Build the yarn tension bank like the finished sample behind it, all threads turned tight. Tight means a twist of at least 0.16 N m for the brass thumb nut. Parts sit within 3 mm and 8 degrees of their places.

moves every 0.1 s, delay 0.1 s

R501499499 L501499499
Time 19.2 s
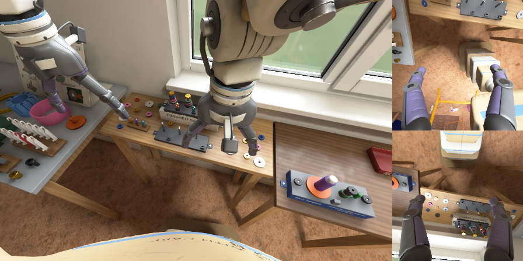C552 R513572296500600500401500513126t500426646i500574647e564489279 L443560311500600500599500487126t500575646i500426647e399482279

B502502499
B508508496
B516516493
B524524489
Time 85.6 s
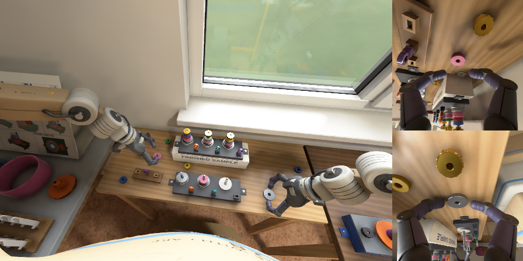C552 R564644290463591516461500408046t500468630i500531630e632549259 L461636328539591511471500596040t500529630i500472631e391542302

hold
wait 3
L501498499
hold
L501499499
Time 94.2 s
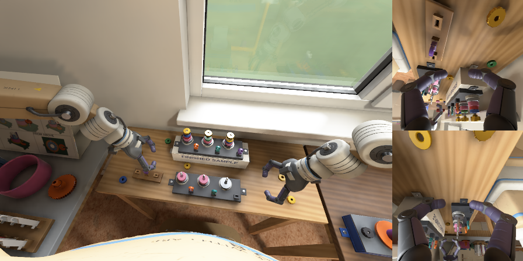C552 R561633295459591505487500401043t500470631i500530631e628541267 L460629322540591509479500598036t500527630i500474631e388538301

R553503502500488500500 L465501539500491500500
R551504505500488500500 L467501540501490501500
R546504506500489499500 L469502541501490501500
R537503506500491499500 L470504540500491500500
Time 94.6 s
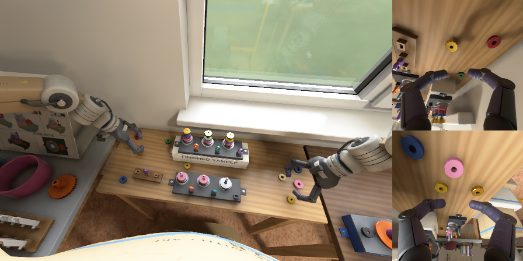C552 R586635297459591498507500400042t500470631i500529631e634538258 L444631342538592515464500593036t500526630i500474631e383538297

R525502505500494499500 L475508533500492500500
R515501503500497499500 L481511524501493500500
L488512515501495501500
R501499499 L495510506501497501500
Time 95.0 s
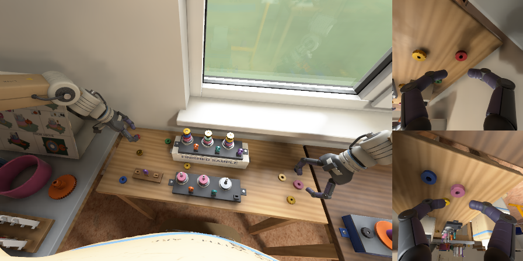C552 R594636298460591495512500401042t500470631i500529631e634538258 L436635353537591518456500590036t500526630i500474631e386541298

R500499499500500500500
L499501499
hold
hold
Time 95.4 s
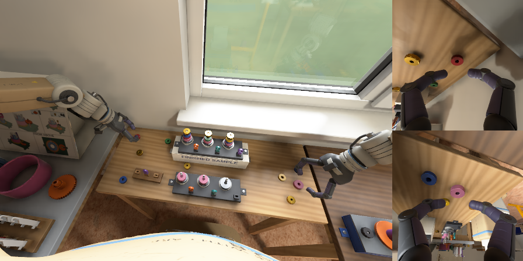C552 R594636299460591495513500401042t500470631i500529631e634538258 L435637354536592519454500589036t500526630i500474631e387543299

hold
L500498499
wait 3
R499502499t500501500i500499500 L501503499e505501504
R498507499 L502507499500500499500e506503504
R498511499 L502511499
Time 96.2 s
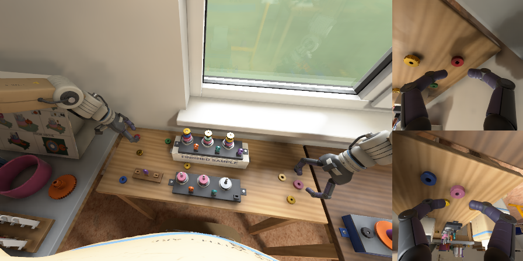C552 R594638299460591495512500401041t500471631i500528631e633539259 L435639354536591519454500589036t500526630i500474631e387543300

R498513499 L501514498
R499511499 L500512499
R500506499 L500506499
R499502499
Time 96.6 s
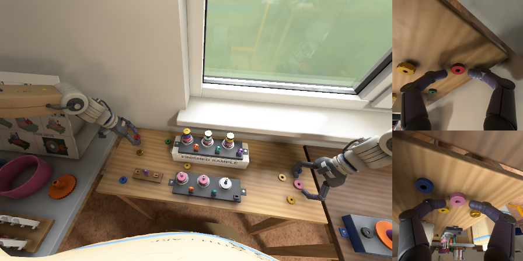C552 R593643298460591495513500401040t500471631i500528631e632541260 L436644354536591519454500589036t500526630i500474631e389546300

L500499499
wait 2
R500499499t500505500i500495500 L500499499t500495500i500505500
L500500499
Rt500505500i500495500 Li500505500
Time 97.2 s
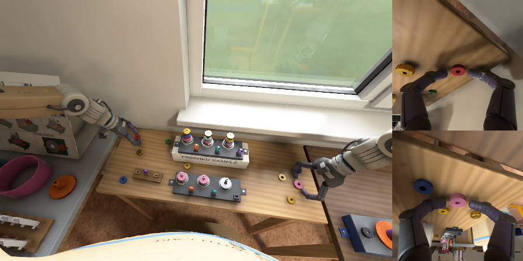C552 R593643299460591495512500401036t500473631i500526631e632542261 L436645354536591519454500589031t500524630i500476631e389546300

R500499499i500495500 Lt500498500i500505500
Rt500502500i500495500 Lt500498500i500505500
Rt500497500i500495500 Lt500498500i500505500
Rt500502498i500494497 Lt500502500i500501500
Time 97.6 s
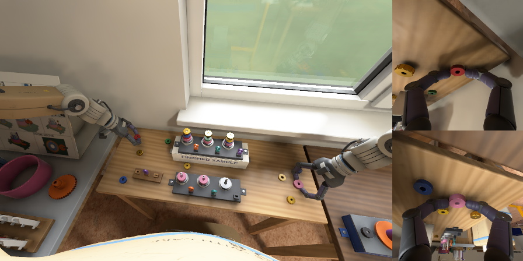C552 R593643299460591495512500401028t500477631i500521631e632542261 L436645354536591519454500589024t500521630i500480631e389546300

Rt500510494i500484491 Lt500495496i500511494
R499499499t500518490i500476484 Lt500487492i500521487
R499498499t500519490i500475483 L500498499t500481489i500527481
R500492498t500520489i500473482 L500491499t500485492i500521487
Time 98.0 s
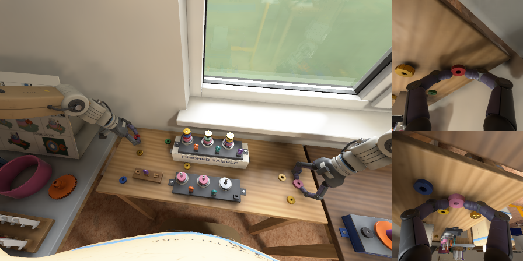C552 R593643299460591495513500401025t500477629i500518630e632542261 L436645354536591519454500589020t500521629i500483629e389546300

R498485499i500472482 L502483498500501500500t500487494i500518491
R486478499500502500500t500520488 L512477488500504500500t500491496i500513495
R472476498500505500500 L522476477500507500500i500513494
R460477498500507500500 L531477469500509500500
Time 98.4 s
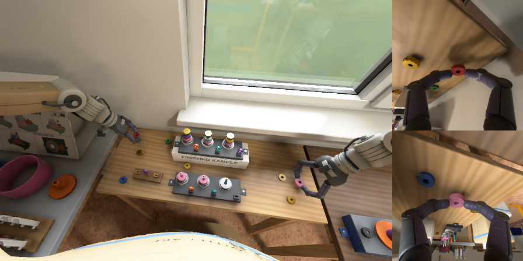C552 R589637298460591496510500401025t500477630i500519630e633539259 L439638350537591518458500591020t500520630i500483631e386542299

R454481498500508500500 L536481465500509500500t500489494i500516491
R451484499500508500500 L538484464500510500500t500491495i500514492
R450484499500508500500 L538485463499510499500e510492508
R451485499500508501500e484497523 L537485464499510499500t500490495i500515492
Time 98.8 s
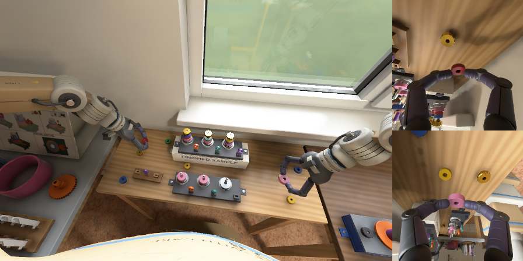C552 R570630298460592501499500400024t500478630i500519630e630538264 L454630336539591513470499596020t500520630i500483630e388538300

R450484498500508501500e480496526 L538484463499510500500t500488494i500518490
R451484498500508500500e475496529 L538484463500510500500t500491495i500513492
R450485498500508500500e472498530 L539485463500510500500i500514493
R451486498500508501500e467497530 L538486463500510500500
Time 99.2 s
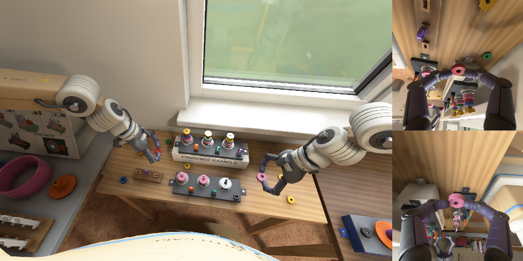C552 R551625298460592505488500401024t500478630i500519630e623537273 L469625322540591508483500598020t500520630i500483630e393536304

R452488498500508501500 L538487464500509499500
R459495498500507501500 L532494469499508500500
R468502498500505501500 L526501474499507500500
R481506498500504500500 L517506484500505500500
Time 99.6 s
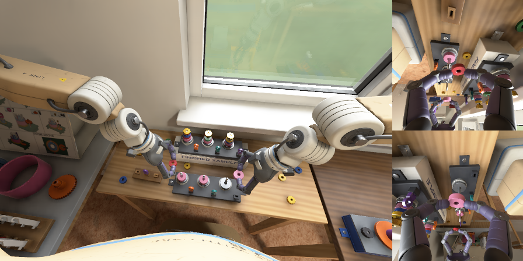C552 R530620298461591509477500403024t500478630i500519630e606537286 L485621306540591501497500600020t500520630i500483631e409535311

R491507499 L508508492500503499500
R498505499 L502505497
hold
L500499499
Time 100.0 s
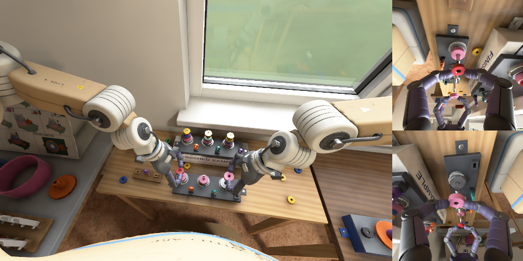C552 R526623298461592510474500403024t500478630i500519630e604539288 L489624303541591500501500600020t500520630i500483631e411537311

hold
hold
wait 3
R500502499500501500500 L500502499500500501500
R500507499 L500505499
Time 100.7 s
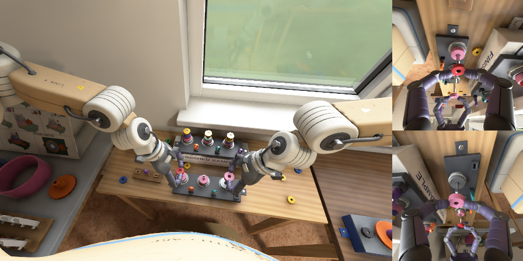C552 R526624298461592511474500404024t500478630i500519630e604539288 L489624303541591500501500600020t500520630i500483631e411537312

R500510499 L500507499
R500512499 L500509499
R501517499 L499513499t500490495i500515492
R501521499 L499515499
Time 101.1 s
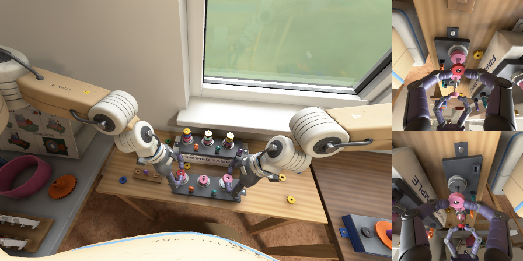C552 R526629298461591511473500404024t500478631i500518630e604544287 L489629303541591500501500600020t500520630i500483631e412541312

R502518499501500500500 L499512498t500488493i500518489
R502513499 L499508499t500486492i500520487
R502506499 L500503499t500484490i500523485
Lt500485491i500522486
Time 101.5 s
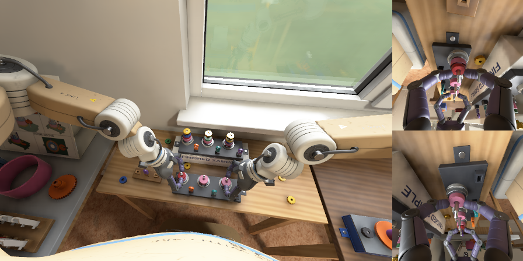C552 R526635298461591511474500404024t500478630i500519630e604548287 L489633303541591500501500600019t500520630i500483630e412544311

L500500499t500485490i500523485
Lt500483489i500525483
Rt500516491i500478487 Lt500486492i500521487
Rt500506497i500491496 L500499499t500495498i500508497
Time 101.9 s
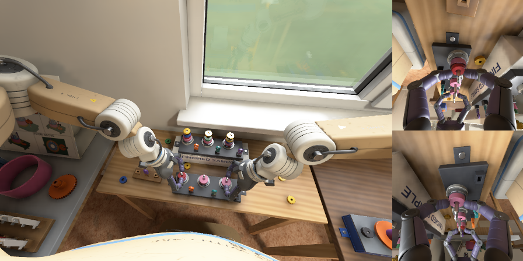C552 R526635298461591511474501404024t500478630i500519630e604548287 L489633303541591500501500600020t500520630i500483630e412544311

R502498499t500499500i500501500 L500498499t500501500i500499500
R502493499t500496500i500503500 L500493499t500504500i500497500
R505487498t500494500i500505500e505487500 L497487499t500506500i500494500
R519486497i500507500 L483485500t500507500i500491500
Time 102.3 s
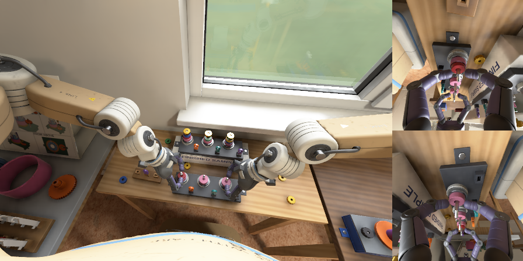C552 R527634298461591511473500404028t500476630i500520631e604548287 L488631303540591500501500600023t500522630i500482631e412543311

R536489497t500498500 L468486502t500504500i500493500e468484490
R547496496 L457491503500499500500t500501500i500496500e459489483
R551502497500499500500t500501500 L452497503e453494477
R552505499 L450501503e454500472
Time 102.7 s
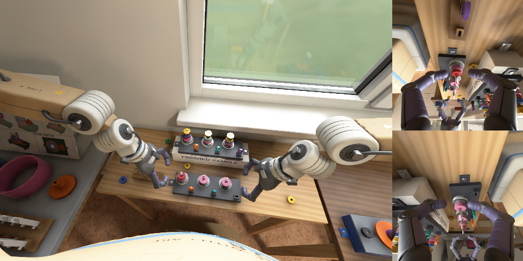C552 R545631297461591511474501403037t500472630i500526631e620542275 L471627305541591500499500600035t500526630i500475631e394538304

R552505503499499500500 L450502503500499500500e457498469
R551505507 L450503502e462500467
R552506511500499500500 L449503501500499501500e465500465
R551506514 L450505497500499501500e469501464
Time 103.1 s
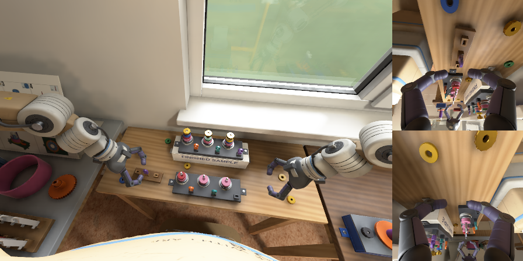C552 R565633299460591510475500403036t500473630i500526631e630541265 L452628306541591501498500600035t500526630i500475631e380537294

R549505517500499499500 L455507494500499500500e474502465
R544504517500499499500 L465513493e483505474
R540503517 L475517495
R535504515 L487516497500499501500
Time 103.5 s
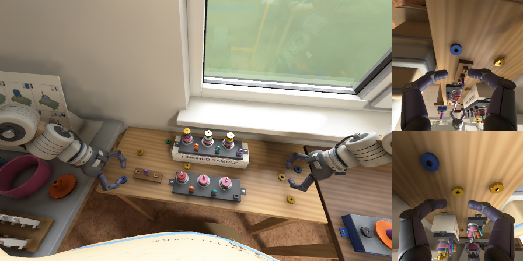C552 R587636308460591510477500403036t500473630i500526631e634540259 L434634305541591501497500600035t500526630i500475631e367539278

R529503513 L496511498
R523502510
R518501508500499500500 L500500499500500500500
R512500505
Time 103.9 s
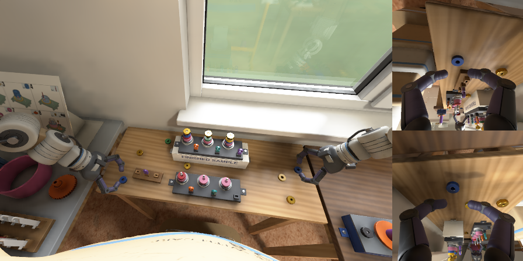C552 R598638312460591509477500403036t500473630i500526631e633541260 L433638304540592501497500600035t500526630i500475631e367541278

R507499503 L500499499
hold
hold
R500499499
hold
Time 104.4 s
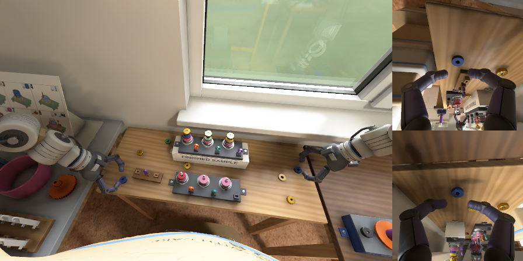C552 R600638313460591509477500403036t500473630i500526631e632541261 L433638304540592501496500600035t500526630i500475631e367541278

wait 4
R499502499t500501500i500499500 L501503499
R498507499501500499500 L501507499
R498511500 L501512500
R498513500 L501514500
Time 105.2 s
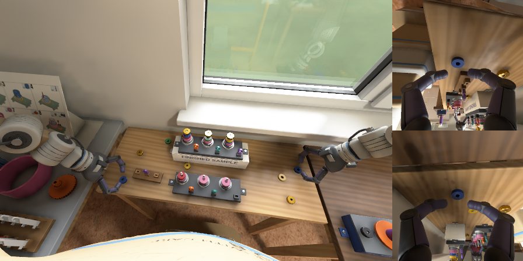C552 R599641313461591510477501403035t500474630i500525631e632542262 L433641304540592501496500600035t500526630i500475631e369542279

R499510500 L501510499
R500506499 L500506499
hold
hold
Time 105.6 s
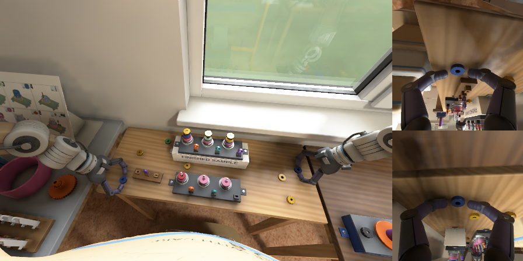C552 R599645313461591510477501403035t500474630i500525631e631544262 L434644304540592501497500600035t500526630i500475631e369544280

hold
R500499499t500505500i500495500 L500499499t500493500i500505500
R500500499 L500500499
Ri500495500 L500500499500500499500i500505500
Rt500502500i500495500 Li500505500
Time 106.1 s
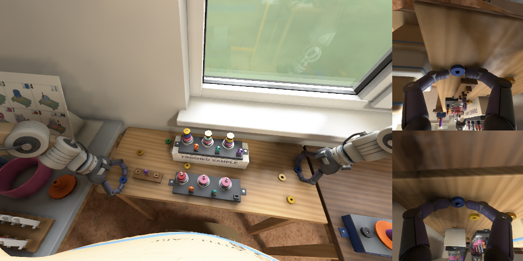C552 R599645313461591510477501403027t500478630i500522630e631545262 L434645304540592501496500600025t500520630i500478631e370544280

Rt500502500i500495500 Lt500503500i500502500
Rt500502500i500495500 Lt500498497i500509496
Rt500501499i500495498 Lt500491494i500518490
Rt500509494i500484491 Lt500484490i500524484
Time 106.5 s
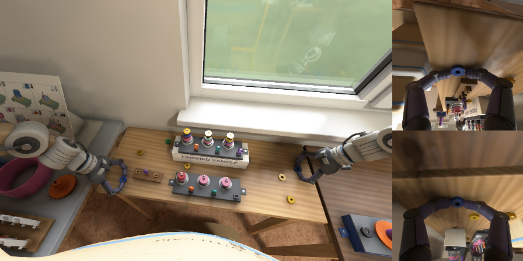C552 R599645314461591510477501403022t500479630i500518631e631545263 L434645304541591501496500600021t500521629i500483630e369544280

Rt500516490i500475483 Li500522486
R499498499 L500498499t500483492i500523487
R499493499t500514493i500479488 L500492499t500487494i500518491
R500487499t500511495i500484492 L501483499t500491496i500512495
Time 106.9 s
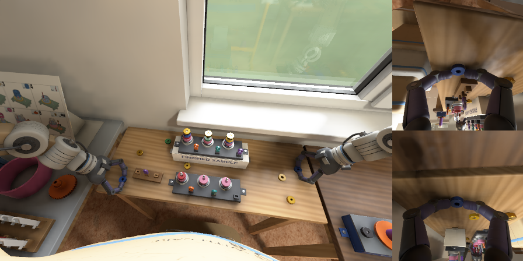C552 R599644313461591510477501403020t500480630i500517630e631544262 L434644304541591501496500600019t500519630i500483630e369544280

R500484498t500509495i500487494 L509473500t500491495i500514493
R499485497 L520467500t500490495i500515493
R494487497 L532468500500501501500t500494498i500509496
R488489495 L543472501t500494499i500509497
